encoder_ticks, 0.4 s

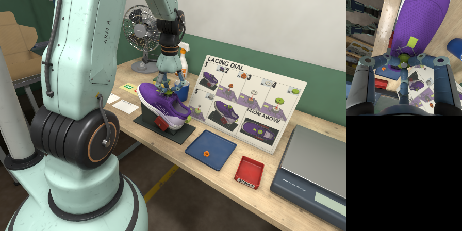R joints -14 13 114 -2 47 19, 409 99 186, 0 -1 -100, 100 -6 0, 20, tips 0 -18 133, 15 9 132, -16 9 132. Torso joints 306. Base. Camera -149 -314 572, 67 45 -59, 60 -80 6
1889,2202,3350,2020,2579,2266,20,0,-18,133,15,9,132,-16,9,132,306,0,0,2048

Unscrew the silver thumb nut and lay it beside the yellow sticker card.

1892,2201,3350,2027,2579,2834,20,0,-18,133,16,9,132,-16,9,133,306,0,0,2048
